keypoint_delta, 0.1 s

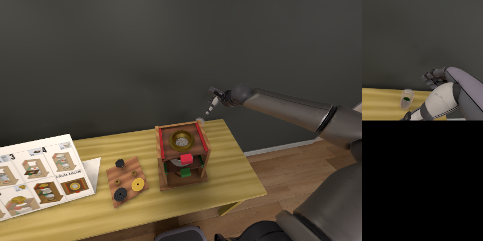R 131 390 468, -49 86 13, 31 4 95, 81, tips 13 -8 104, 18 85 105, 3 85 105, -11 85 102. Base. Head -11 46. Camera 698, 0 72 70, 100 0 0

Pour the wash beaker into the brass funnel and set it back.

R540557542476481511465477505t500502500i500501500m500500500r500500500 B500500500
